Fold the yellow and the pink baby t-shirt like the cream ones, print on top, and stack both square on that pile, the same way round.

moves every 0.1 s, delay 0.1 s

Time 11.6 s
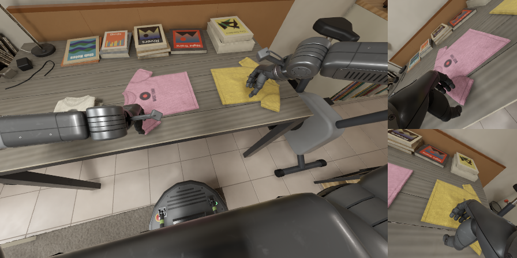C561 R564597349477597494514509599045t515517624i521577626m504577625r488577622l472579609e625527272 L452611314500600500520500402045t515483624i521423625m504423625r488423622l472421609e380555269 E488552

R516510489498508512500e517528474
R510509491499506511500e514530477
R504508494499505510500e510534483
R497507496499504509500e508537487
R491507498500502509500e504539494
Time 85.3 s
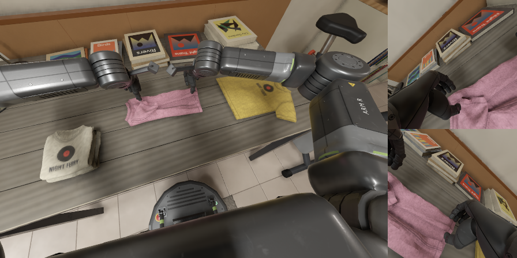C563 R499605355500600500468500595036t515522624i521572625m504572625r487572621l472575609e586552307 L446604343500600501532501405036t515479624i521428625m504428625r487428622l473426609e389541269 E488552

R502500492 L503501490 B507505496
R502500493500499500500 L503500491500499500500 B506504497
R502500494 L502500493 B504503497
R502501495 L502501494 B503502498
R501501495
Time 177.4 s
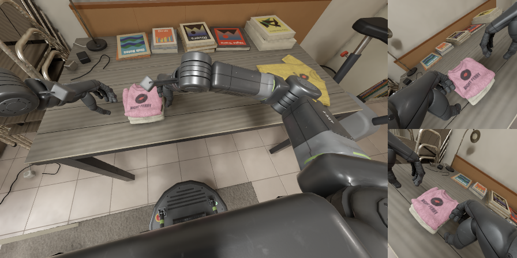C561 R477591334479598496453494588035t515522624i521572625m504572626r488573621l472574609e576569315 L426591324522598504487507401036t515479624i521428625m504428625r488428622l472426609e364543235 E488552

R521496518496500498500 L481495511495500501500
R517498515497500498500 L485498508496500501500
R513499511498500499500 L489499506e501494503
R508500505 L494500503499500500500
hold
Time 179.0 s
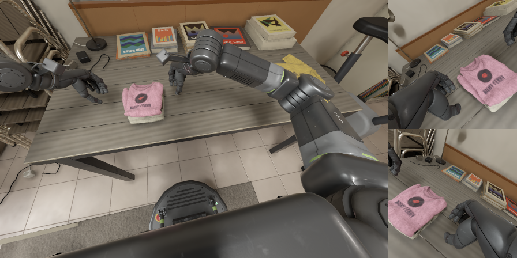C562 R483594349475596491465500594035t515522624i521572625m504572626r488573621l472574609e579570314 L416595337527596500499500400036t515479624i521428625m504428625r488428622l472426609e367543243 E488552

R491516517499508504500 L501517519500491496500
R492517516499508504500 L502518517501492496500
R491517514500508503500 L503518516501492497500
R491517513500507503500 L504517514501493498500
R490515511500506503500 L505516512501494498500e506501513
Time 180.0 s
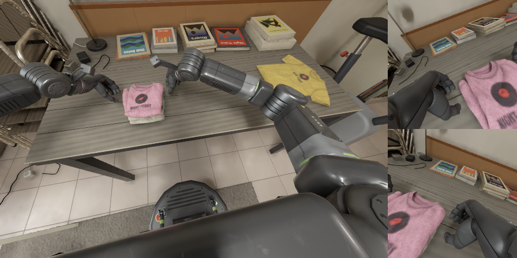C561 R475607360467594494482500598035t515522624i521572625m504572626r488573621l472574609e570577314 L418608350534594506518500402036t515479624i521428625m504428625r488428622l472426609e371547254 E488552

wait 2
R500501499 L502500499
R498501499 L503500500
R496501498 L505500500
R495500498 L507500500
R494500498 L509500500
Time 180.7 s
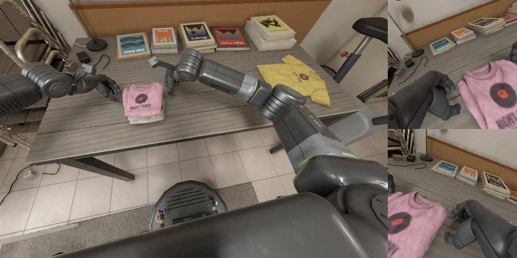C561 R473607360467594494482500598035t515522624i521572625m504572626r488573621l472574609e569577314 L420608350534594506517500402036t515479624i521428625m504428625r488428622l472426609e371547254 E488552

R493500498 L509500501
R493501498 L509501501
R493501498 L509501501
R493501498 L510501500
R493500498 L510500500t500499500i500499500r500502500l500502500
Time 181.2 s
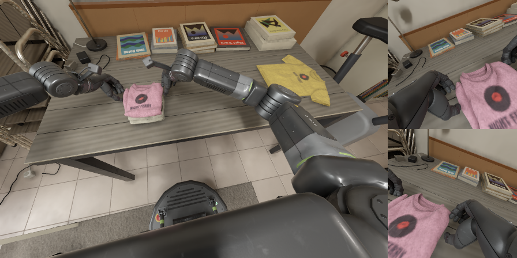C561 R469607359467594494482500598035t515522624i521572625m504572626r488573621l472574609e565578315 L424608351534594506517500402036t515479624i521428625m504428625r488428622l472426609e373548256 E488552

R494500498 L509500500t500494499i500502500m500501500r500504500l500504500
R494500498 L508500501t501489498i500504499m500502499r500504500
R496501498 L506501501t501488498i500506499m500503499l500503500
R497500499 L505501500t500493499m500503500r500502500l500502500
R499500499 Lt500499500i500501500r500502500l500502500
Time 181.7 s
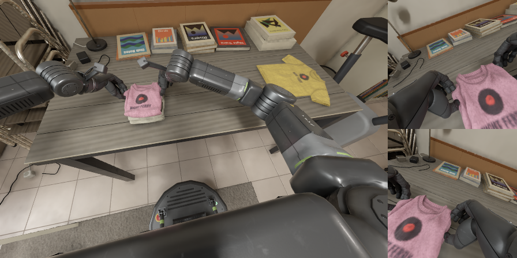C561 R466607359467594494482500598035t515522624i521572625m504572626r488573621l472574609e562578315 L427608351534594506518500402021t516467622i521433624m504430624r488432622l472430609e374548258 E488552

L502500499t499503501i500500501r500503500l500503500
Lt500504501i500499501r500503500
Lt500504501l500502500
Lm500501500r500502500l500502500
hold
Lt500502500i500499500
hold
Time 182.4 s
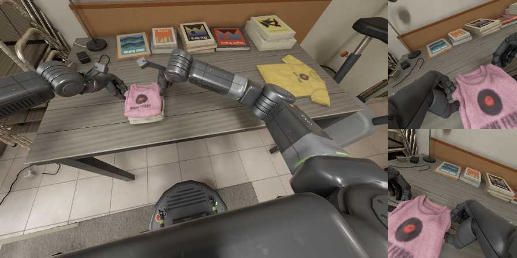C561 R466607359467594494482500598035t515522624i521572625m504572626r488573621l472574609e562578315 L427608351534594506517500402026t515473623i521432625m504432625r488437622l472435609e374548258 E488552

hold
Lt500501501
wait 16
R505501500 L496500499
R510500501 L491500498
R516500502e514495501 L486499497
R519498503 L485498496t500503500i500498501m500497501r500492500l501492500
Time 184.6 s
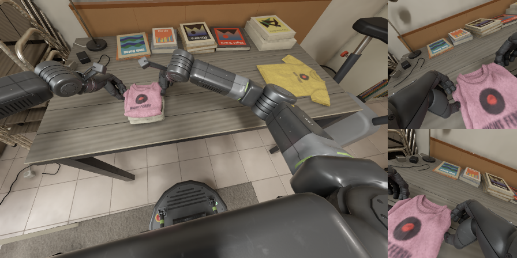C561 R468606359467594494482500598035t515522624i521572625m504572626r488573621l472574609e565577315 L424608351534594506518500402027t515474624i521431625m504432625r488437622l472435609e373548256 E488552

R521497503 L484496495t500505500i500497501m500496501r500491500l501491500e495494490
R520493501500499499500 L486493495500501501500t500504500i500497500
R520490499501497498500 L489489494500503503500m500498500l500497500
R518486497501495497500 L491486493500504504500
R518482497501494496500 L493480492500506505500
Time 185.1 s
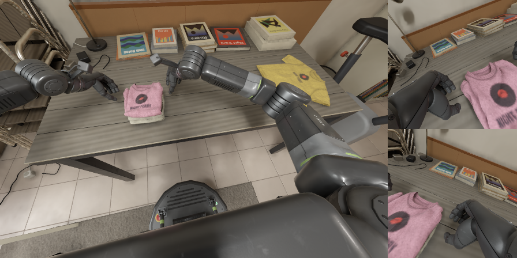C561 R478603360468595494480500598035t515522624i521572625m504572626r488573621l472574609e573574314 L417605349532595505515500401035t515478624i521428625m504428626r488428622l473426609e370545252 E488552

R516479495501493495500 L495476491499507505500
R513477493501493494500 L497475490499507506500
R511478492502493494500 L499475491499507506500
R508482493502494495500 L500479492500506505500
R506486495501495497500 L501485494500505504500
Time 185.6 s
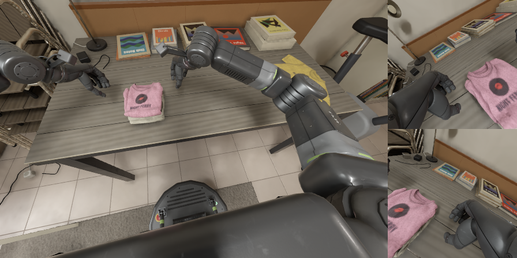C561 R485593357478597493469500595035t515522624i521572625m504572626r488573621l472574609e577567315 L414593344523597501504500400035t515478624i521428625m504428625r488428622l473426609e369541248 E488552

R503492497 L502492496
R502497499500499499500
hold
hold
hold
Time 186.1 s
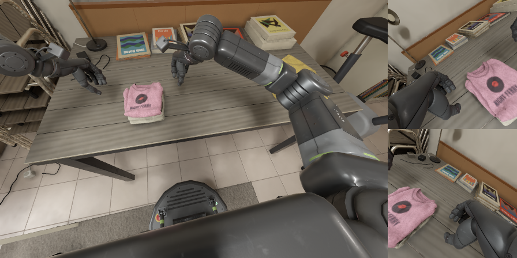C561 R486590356481598493465500594035t515522624i521572625m504572626r488573621l472574609e577566316 L414590343521598500501500400035t515478624i521428625m504428625r488428622l473426609e369540248 E488552

E492496
E469484
E436466
R501501499 E403449
E380437
R501501499 E374434
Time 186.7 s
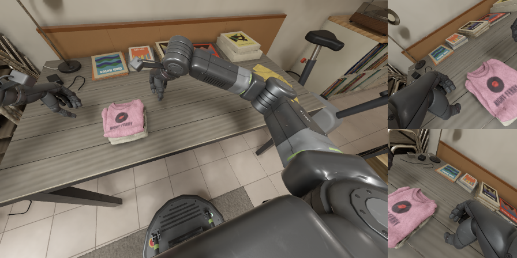C552 R453592346484598488442500581035t515522624i521572625m504572626r488573621l472574609e552569331 L388593314520598506527500404035t515478624i521428625m504428625r488428622l473426609e369543210 E472544

E385440
L501500500 E411454
hold
hold
hold
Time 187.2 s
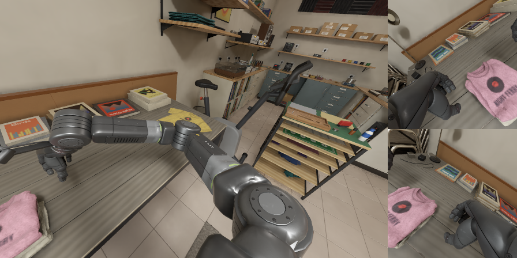C534 R404599307491598482410500543035t515522624i521572625m504572626r488573621l472574609e498575342 L361599248515598515570500429035t515478624i521428625m504428625r488428622l473426609e395550148 E444529

hold
hold
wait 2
E504501
E522510
E552524
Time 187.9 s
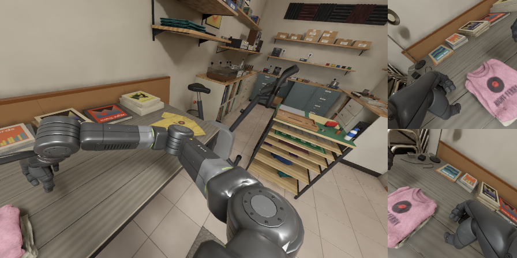C534 R404599308491598482410500544035t515522624i521572625m504572626r488573621l472574609e498575342 L361599249515598515570500428035t515478624i521428625m504428625r488428622l473426609e395550149 E444529

E587541
E615554
E630561
E628561
E610552
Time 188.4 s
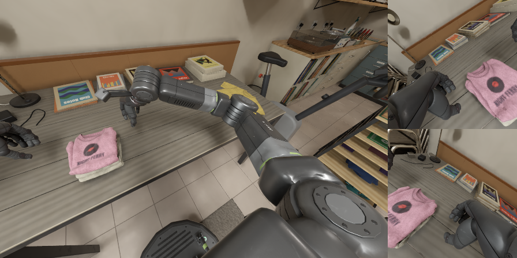C553 R460592349483598489447500585035t515522624i521572625m504572626r488573621l472574609e558569328 L393592321520598505521500402035t515478624i521428625m504428625r488428622l473426609e368543219 E476544

E577537
hold
hold
hold
hold
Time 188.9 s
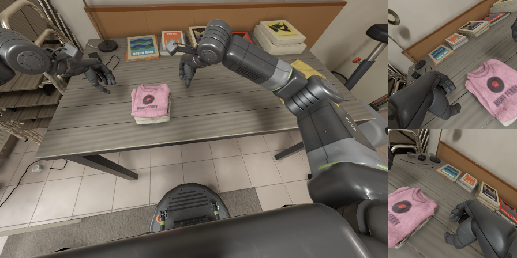C561 R492590356481598494471500596035t515522624i521572625m504572626r488573621l472574609e582566311 L421590348521598499495500400035t515478624i521428625m504428625r488428622l473426609e370541255 E491552

hold
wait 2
B500498500
B500492500
B499484500
B499475499
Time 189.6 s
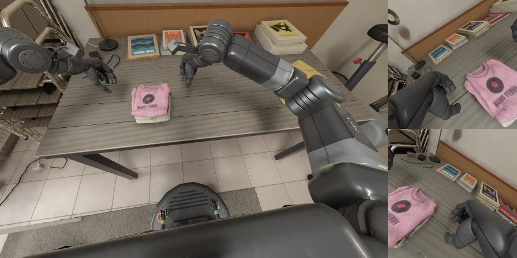C561 R493590356481598494471500596035t515522624i521572625m504572626r488573621l472574609e583566311 L421590348521598499495500400035t515478624i521428625m504428625r488428622l473426609e371541255 E491552

B499466499
B499458499
B499452499
B498446498
B498440498
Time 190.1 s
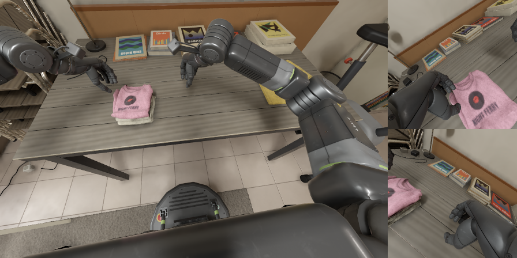C561 R493590356481598494471500596035t515522624i521572625m504572626r488573621l472574609e583566311 L421590348521598499495500400035t515478624i521428625m504428625r488428622l473426609e371540255 E491552

B498436499
B498432499
B498429498
B498428498
B498428498
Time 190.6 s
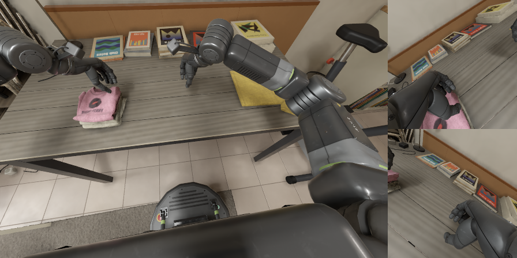C561 R493590356480598494471500596035t515522624i521572625m504572626r488573621l472574609e582566311 L421590348521598499495500400035t515478624i521428625m504428625r488428622l473426609e370541255 E491552

B497428498
B497430498
B498432498
B498436498
B498440498
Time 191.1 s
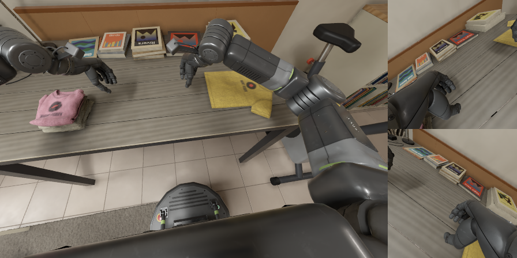C561 R493590357480598494471500596035t515522624i521572625m504572626r488573621l472574609e578566311 L421590348521598499495500400035t515478624i521428625m504428625r488428622l473426609e366541255 E491552

B498446499
B499452499
B499461499
B499469499
B499477500
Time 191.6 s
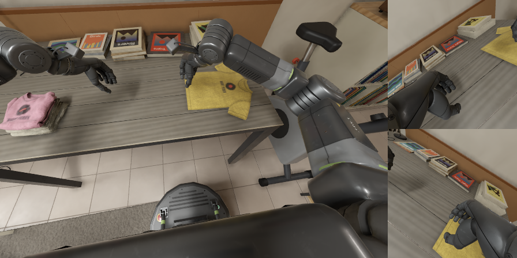C561 R490590356479598493471500596035t515522624i521572625m504572626r488573621l472574609e574565310 L418588347519598499495500400035t515478624i521428625m504428625r488428622l473426609e362540253 E491552

L483502496500500498500 B500485500
hold
hold
hold
hold
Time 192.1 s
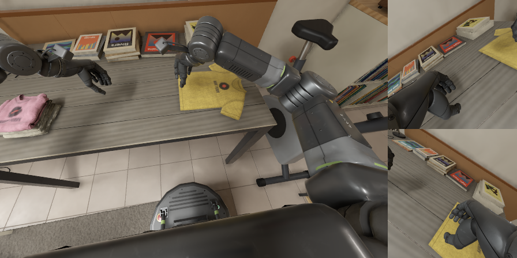C561 R486589355481598494471500596035t515522624i521572625m504572626r488573621l472574609e571564312 L414589347521598499495500400035t515478624i521428625m504428625r488428622l473426609e362541251 E491552

hold
hold
hold
hold
hold
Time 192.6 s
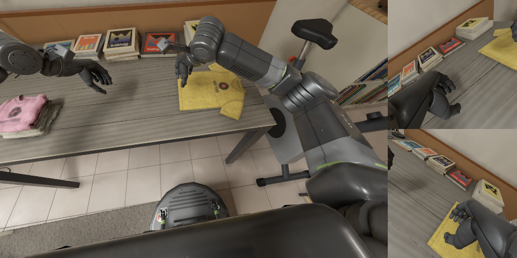C561 R486589355480598494471500596035t515522624i521572625m504572626r488573621l472574609e571564312 L414589347521598499495500400035t515478624i521428625m504428625r488428622l473426609e362541251 E491552

hold
L500501500
R500500499t500498500i500501500m500501500r500501500l500502500 L499500499t500499500i500501500m500501500r500501500l500501500
R504500498500501499500 L503501499500499500500
R510501497501502499500 L510501499500499501500
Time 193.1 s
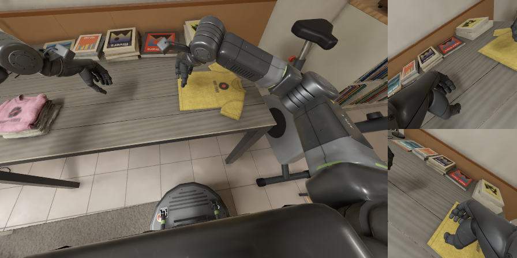C561 R487589355481598494471500596037t515521624i521573625m504573626r488573622l472575609e571564311 L415589346520598499495500400034t515477624i521429625m504429625r488428622l473426609e362541251 E491552

R518503497501503498500 L521503500501498502500
R525504496501503498500 L529504500501497503500
R531505496500504497500 L535506500501497503500
R534507496500505497500 L538506500501497503500
R535508496500505496500 L540508500501497503500e527489541
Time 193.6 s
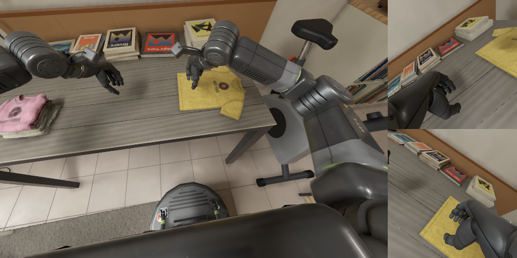C561 R499590354484599496477500597038t515520624i521573625m504573626r488574622l472576609e579564308 L427590347516599501499501400033t515477624i521429625m504429625r488429622l473426609e364540257 E491552

R535509496501505496500 L540509500501496503500e530490543
R534509495501505496500 L539510500501496503500e534490544
R534511496500505497500 L538511500501496503500
R533509497500505497500 L538510500502497503500
R533512496500505497500 L538512500501497503500
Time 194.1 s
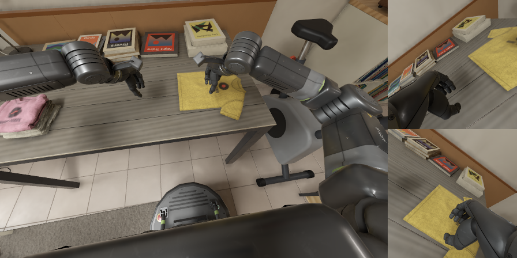C561 R519595352489599499486500599038t515520624i521573625m504573626r488574622l472576609e594565300 L449595347510599504506504400033t515477624i521429625m504429625r488429622l473426609e376538273 E491552

R531512496500505496500 L538512500502497503500
R531513497500505496500e535495470 L538513500502497503500e549498541
R531514497500505496500 L538514499502498503500e552499539
R532515497500505497500 L537515500502498503500e555501537
R530517497500505497500 L535517500503498503500e554505533
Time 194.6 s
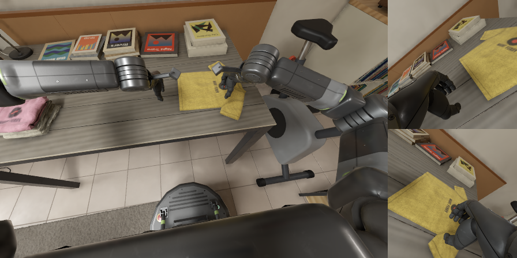C561 R534600351495600500494500600038t515520624i521573625m504573626r488574622l472576609e602564293 L467600347505600507510507401033t515477624i521429625m504429625r488429622l473426609e388538285 E491552

R530518498500505497500 L535518500504498503500e557508531
R527518498500504497500 L533519499504498503500e556510527
R524517498500504498500 L529518499503498503500e554510523
R518513498500503498500 L522514499503498502500e548508518
R512512498499502498500 L516512499
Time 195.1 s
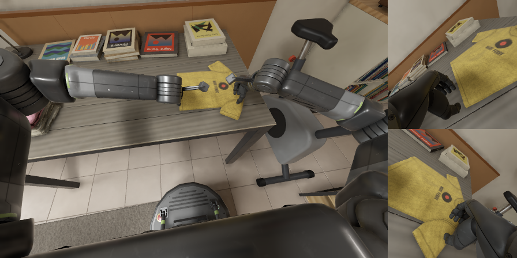C561 R549609350499600501503499600038t515520624i521573625m504573626r488574622l472576609e611564282 L484610347499599513513513402033t515477624i521429625m504429625r488429622l473426609e408543296 E491552

R505506499 L508506500
R501503499 L502503499500500500500
hold
hold
hold
hold
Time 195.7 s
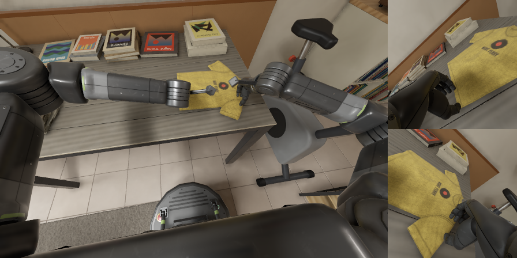C561 R551611350500600500503500600038t515520624i521573625m504573626r488574622l472576609e612564281 L487611347498599514514514402033t515477624i521429625m504429625r488429622l473426609e411544297 E491552

L498501500
R496501499 L497501500
R495501499 L496501500
R495501499
L497501499
L498501499
hold
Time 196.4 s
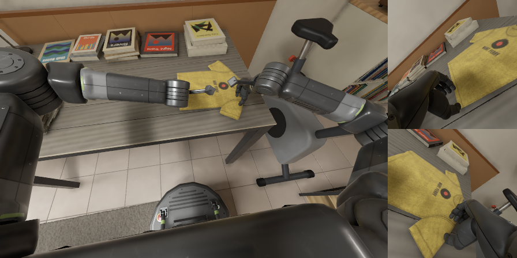C561 R550611350500600500503500600038t515520624i521573625m504573626r488574622l472576609e611565282 L486611348498599514514514402033t515477624i521429625m504429625r488429622l473426609e410544297 E491552

hold
R498503500 L499503500
R498505501 L500505500499500500500
R499509501500500500500 L501509501498500500500
R499511502 L502511502497500500500
R499514501 L501513501497500500500
R498515501 L500514500
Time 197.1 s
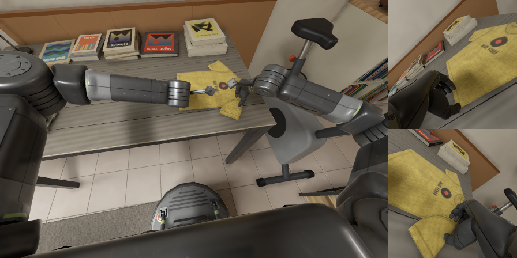C561 R551614351500600500504500600038t515520624i521573625m504573626r488574622l472576609e611566282 L487614348498599510514510401033t515477624i521429625m504429625r488429622l473426609e412547297 E491552

R498515500 L499515499499500499500
R498514499 L499513500
R499511499 L498510500
R498509499 L498508499
R498506499 L498505499e523500506
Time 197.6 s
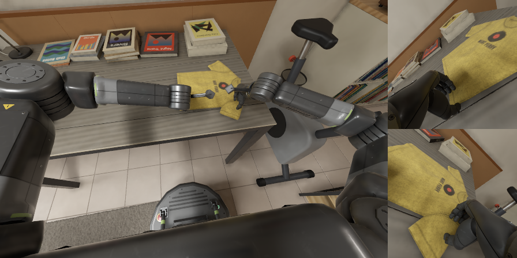C561 R551620352500600500503500600038t515520624i521573625m504573626r488574622l472576609e611568281 L488620348499600509514509401033t515477624i521429625m504429625r488429622l473426609e413551297 E491552

hold
Rm500501500
L499501499
hold
Rt500500501
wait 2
Rt500502500i500499500m500499500r500498500l500499500 L498501500501500501500t500499500i500501500m500502500r500502500l500502500
R498502500t500506500i500496500m500495500r500495500l500495500 L498501501502500501500t500495500i500504500m500505500r500505500l500505500
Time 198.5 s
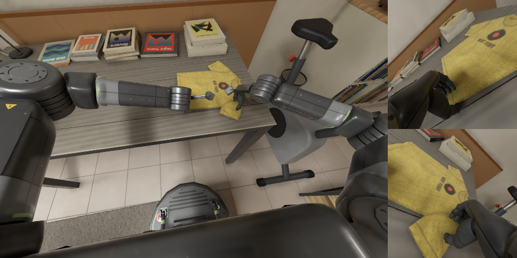C561 R551621352500600500503500600038t515521625i521573625m504573625r488574622l472576609e610569281 L488621348499600509514509401033t515477624i521429625m504429625r488429622l473426609e413550298 E491552

R498502501 L498500502503500500500i500504500m500505500r500505500l500505500
R498501501t500506499i500496500m500495500r500495500l500495500 L498501502503500500500t500495500i500504500m500505500r500505500l500505500
R498502501t500506499i500496500m500495500r500495500l500495500 L498501502503500500500t500496500i500504500m500505500r500505500l500505500
R498502501t500505500i500496500m500495500r500495500l500495500 L498501501503500501500t500496500i500504500m500505500r500505500l500505500
R499501501i500496500m500495500r500495500l500494500 L498501501503500501500t500496500i500505500m500505500r500505500l500505500
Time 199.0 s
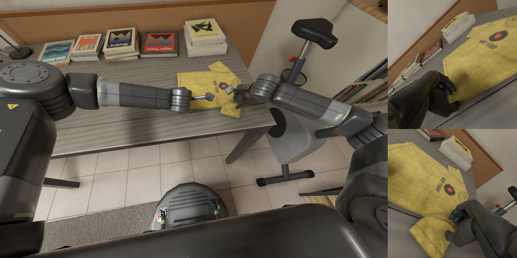C561 R551621352500600500503500600026t515527624i521568625m504567625r488567622l472569609e610569282 L487621350498599513514513402021t515471624i521434625m504436626r488436622l472433609e414550298 E491552

R499501501t500503500i500496500m500495500r500495500l501494500 L498501501503500500500t500496500i500505500m500505500r500505500l500505500
Rt500505500i500496500m500495500r500495500l501494500 L498501502503500500500t500496500i500505500m500505500r500505500l500505500
R498502501t500505500i500496500m500495500r500495500l500494500 L498501502503500500500t499496500i500505500m500506500r500505500l500505500
Rt500505500i500495500m500495500r500495500l500495500 L499502502503500501500t499495500i500505500m500506500r500505500l500505500
R498502501t500505500i500495500m500495500r500495500l500494500 L499502501503500501500t500495500i500505500m500506500r500505500l500505500
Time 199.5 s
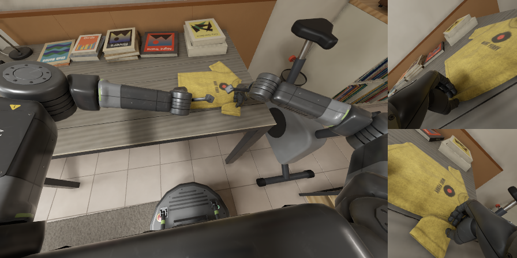C561 R551621353500600500504500600012t515534625i521561625m504559625r488558622l472559609e610569282 L487621351498598518514518403006t515465624i521442625m504445626r488444622l472442609e414551298 E491552

Rt500505500i500495500m500495500r500495500l500494500 L498502501t500495500i500505500m500506500r500505500l500505500
R498502501t500505500i500495500m500495500r500495500l500494500 L498502500501500500500t500495500i500505500m500506500r500506500l500505500
Rt500506500i500495500m500494500r500495500l500494500 Lt500495500i500506499r500505500l501505500
Rt500507500i500495500m500494500r500495500 Lt500493500i500506499
Rt500508499i500494499m500494499r500496500 Lt501491497m500505497
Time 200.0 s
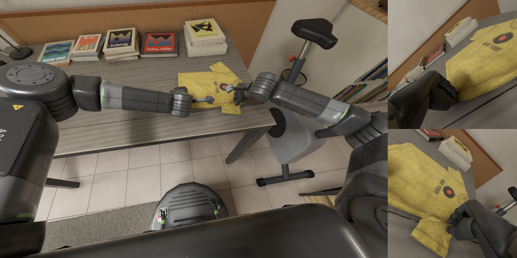C561 R551621354500600500504500600000t515539625i521555626m504552626r487550622l472550610e610569283 L487621352497598521513521403000t515461626i521448626m504451627r488452622l472450609e415551298 E491552

Rt500503499i500493499 Lt502476490i498513495m501508495l500501500
Rt500504498m501497498 Lt504462482i497522490m501512493
Rt501519494i499491497m501494497 L498502500t505458479i497524488m501512493
Rt503533486i498485493m501490495
R498502498t505542478i497480489m501488493 Lt505463480i497523489
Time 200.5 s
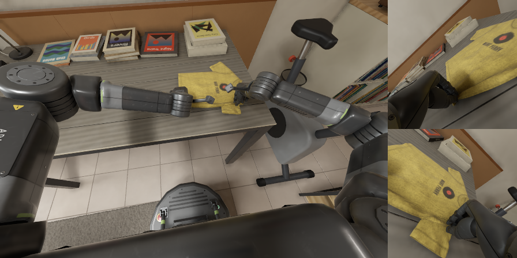C561 R551621354500600500504500600000t515539626i522552626m504550626r487547622l472549610e610569282 L487621352497598520513521403000t515452624i522450625m506452626r488453622l472451609e415552298 E491552

hold
hold
Rt503539479i496478490m499487493
R497502498500500500500
hold
